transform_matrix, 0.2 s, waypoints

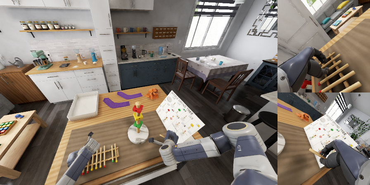R 451 -210 1040, 26 -15 -95, 83 -46 30, 5, tips 15 37 124, 23 57 126, 6 57 125, -10 43 56, -22 42 51. L 344 422 945, -3 16 -99, 21 -96 -17, 21, tips 15 -28 124, 24 -64 125, 7 -65 125, -10 -40 66, -22 -39 60. Base. Head 0 37. Camera 120 0 1711, 79 0 -61, 0 -100 0
right matrix: 0.484 0.834 0.264 0.451 0.875 -0.462 -0.147 -0.210 0.000 0.302 -0.953 1.040; gripper: 0.005; thumb: 0.015 0.037 0.124; index: 0.023 0.057 0.126; middle: 0.006 0.057 0.125; ring: -0.010 0.043 0.056; little: -0.022 0.042 0.051
left matrix: 0.977 0.209 -0.035 0.344 0.212 -0.964 0.163 0.422 0.001 -0.167 -0.986 0.945; gripper: 0.021; thumb: 0.015 -0.028 0.124; index: 0.024 -0.064 0.125; middle: 0.007 -0.065 0.125; ring: -0.010 -0.040 0.066; little: -0.022 -0.039 0.060
base: 0.000 0.000 0.000
head: 0.001 0.650

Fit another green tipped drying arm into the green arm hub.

right matrix: 0.484 0.834 0.264 0.451 0.875 -0.461 -0.147 -0.210 -0.001 0.302 -0.953 1.040; gripper: 0.000; thumb: 0.016 0.049 0.120; index: 0.023 0.050 0.123; middle: 0.006 0.051 0.122
left matrix: 0.960 0.275 -0.048 0.341 0.279 -0.945 0.169 0.424 0.002 -0.175 -0.985 0.936; gripper: 0.014; thumb: 0.015 -0.032 0.124; index: 0.024 -0.060 0.125; middle: 0.007 -0.061 0.125; little: -0.021 -0.039 0.060
head: 0.002 0.650
